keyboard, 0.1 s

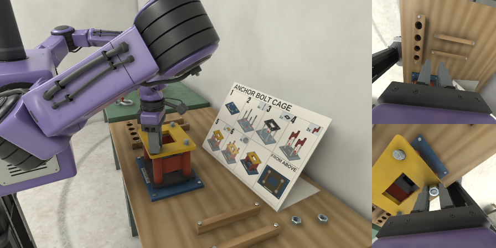R -95 376 635, 0 100 0, -13 0 -99, 26. L -172 326 1017, 0 100 0, 93 0 37, 20. Base. Camera 538, 0 43 90, 100 1 0

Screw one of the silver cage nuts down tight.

R> e4 x26
